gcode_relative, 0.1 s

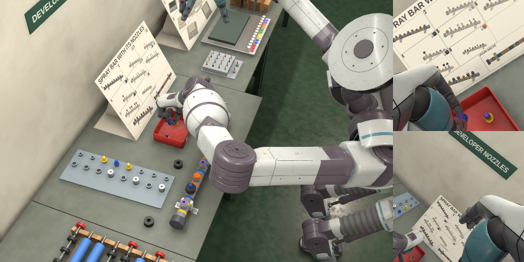R 681 -195 501, 0 0 -100, 100 0 0, 119, tips 21 -14 152, 30 130 154, 6 130 155. L 789 -103 76, 1 0 -100, -97 25 -1, 0, tips 22 -44 153, 24 -72 155, 9 -55 81. Base. Camera 605 1161 1398, 4 -68 -73, -99 -10 4

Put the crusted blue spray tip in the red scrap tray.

T2 G91 G1 X-0.5 Y0.3 Z-11.3
